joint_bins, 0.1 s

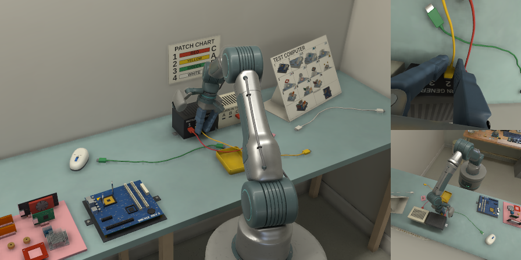R joints 6 48 79 14 58 -25, 673 -12 874, -3 21 -98, -21 96 21, 17. Torso joints 137. Base. Camera -792 472 1909, 79 -25 -56, -29 -96 2

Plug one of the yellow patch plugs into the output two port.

128 129 127 130 129 127 1 128 128 128 128
